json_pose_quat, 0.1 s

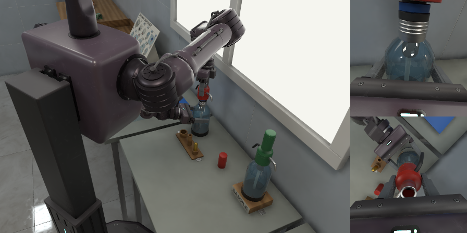R 585 -94 247, 0 -1 -100, 98 20 0, 53. L 593 -102 104, 70 -68 -21, -70 -72 0, 87. Base. Camera -394 -595 927, 66 44 -61, 57 -82 2
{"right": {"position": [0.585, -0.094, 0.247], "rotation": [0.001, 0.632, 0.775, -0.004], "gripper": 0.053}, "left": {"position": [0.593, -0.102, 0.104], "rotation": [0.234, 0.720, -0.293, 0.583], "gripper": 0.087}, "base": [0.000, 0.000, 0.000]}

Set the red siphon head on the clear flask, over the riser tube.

{"right": {"position": [0.586, -0.094, 0.242], "rotation": [0.002, 0.632, 0.775, -0.003], "gripper": 0.042}, "left": {"position": [0.593, -0.101, 0.104], "rotation": [0.234, 0.719, -0.293, 0.585], "gripper": 0.072}}
